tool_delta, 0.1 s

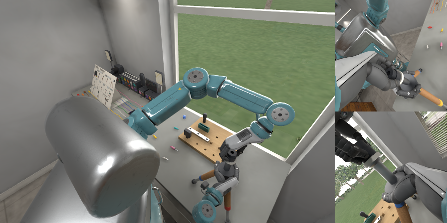R 208 630 369, 9 9 99, 100 3 -9, 35, tips 16 21 124, 24 75 124, 6 68 124. L 209 520 340, 0 100 0, 98 0 21, 29, tips 15 -26 124, 25 -70 125, 6 -71 125. Base. Camera 863, -4 65 76, 100 6 0

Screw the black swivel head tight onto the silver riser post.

R499500500500500499485t499514498i499490499m499495498 L500500502500500502485t503467486i497518494m500519493 B500500500
